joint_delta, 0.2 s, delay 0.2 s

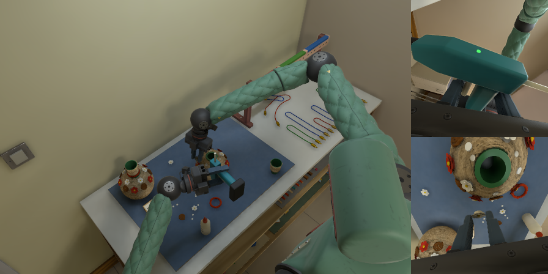R joints 95 39 -111 105 -82 61 -43, 747 -91 967, -4 22 -97, -97 -25 -1, 23. L joints 39 38 -50 122 132 -55 31, 523 -47 1122, -44 -90 0, 11 -5 99, 48. Torso joints 756. Base. Camera 53 427 2083, 51 -42 -75, -67 -74 -4

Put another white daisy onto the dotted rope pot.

R539507464551461542546499 L500499501499503498500499 B500500500
